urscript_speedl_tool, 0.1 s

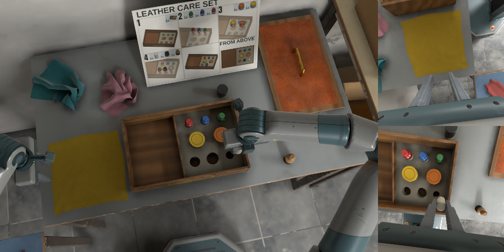R 171 1147 281, 1 100 0, 99 -1 16, 24. L -438 1136 205, 0 100 0, 16 0 -99, 45. Base. Camera 1264, 1 95 30, 100 -1 0

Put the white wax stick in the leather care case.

speedl(in_tool([-0.001, -0.020, 0.139, 0.00, 0.00, 0.00]), a=5) # right
rq_move(220) # right
speedl(in_tool([0.000, 0.000, 0.000, 0.00, 0.00, 0.00]), a=5) # left
rq_move(166) # left
set_base([0.000, 0.000, 0.00])
